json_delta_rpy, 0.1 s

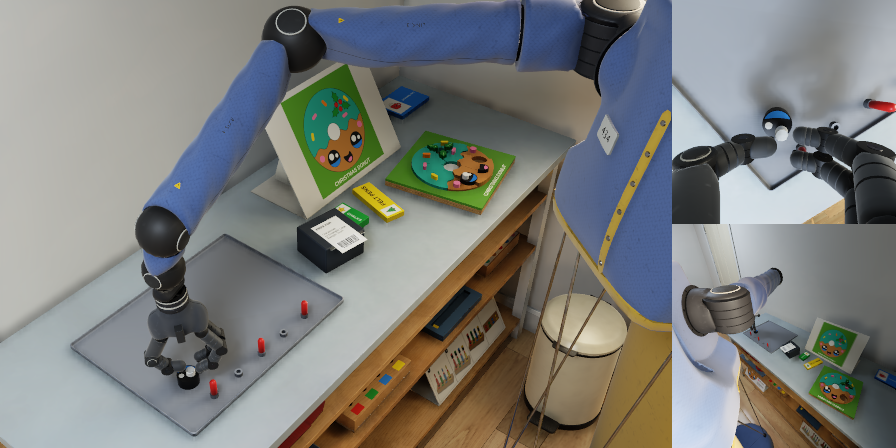R 882 -147 59, -8 0 -100, -100 -3 8, 16, tips 0 -20 158, 15 19 160, -15 18 160. Camera 851 950 1276, -18 -76 -63, -98 22 1

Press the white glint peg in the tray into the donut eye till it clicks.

{"arm": {"position": {"x": -3.1, "y": -1.8, "z": -2.6}, "grip": 0.09, "thumb": {"thumb_x": 0.0, "thumb_y": -1.0, "thumb_z": 2.0}, "index": {"index_x": 0.0, "index_y": 0.0, "index_z": 1.0}, "middle": {"middle_x": 0.0, "middle_y": -0.6, "middle_z": 1.5}}}
